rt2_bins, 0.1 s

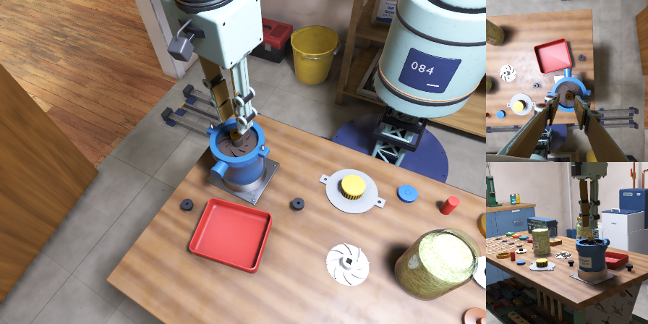R 630 -292 1019, 0 2 -100, -19 -98 -2, 40. Camera 955 -18 1481, -43 -36 -83, -51 85 -11

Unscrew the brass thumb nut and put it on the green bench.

0 128 128 126 127 128 126 197
